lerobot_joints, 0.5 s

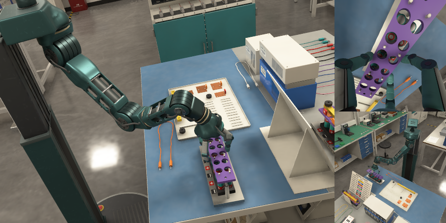R joints 48 37 85 23 -87 151, 471 -367 115, 2 1 -100, -98 21 -2, 64, tips 0 -51 152, 31 18 150, -29 17 151. Torso joints 671. Base. Camera 202 -1139 880, 15 81 -57, 94 -29 -18
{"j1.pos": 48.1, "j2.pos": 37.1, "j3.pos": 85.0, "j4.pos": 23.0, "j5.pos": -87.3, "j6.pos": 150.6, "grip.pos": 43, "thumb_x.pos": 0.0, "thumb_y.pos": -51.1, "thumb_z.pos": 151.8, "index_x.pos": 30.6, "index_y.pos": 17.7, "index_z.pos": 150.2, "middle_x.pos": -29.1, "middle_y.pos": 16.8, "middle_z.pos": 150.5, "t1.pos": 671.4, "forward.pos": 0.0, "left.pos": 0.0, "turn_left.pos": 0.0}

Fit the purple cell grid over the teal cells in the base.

{"j1.pos": 48.1, "j2.pos": 35.9, "j3.pos": 83.0, "j4.pos": 23.1, "j5.pos": -84.4, "j6.pos": 149.4, "grip.pos": 33, "thumb_x.pos": 0.0, "thumb_y.pos": -24.3, "thumb_z.pos": 145.4, "index_x.pos": 27.5, "index_y.pos": 0.6, "index_z.pos": 147.2, "middle_x.pos": -24.0, "middle_y.pos": -0.2, "middle_z.pos": 146.4, "t1.pos": 671.4, "forward.pos": 0.0, "left.pos": 0.0, "turn_left.pos": 0.0}
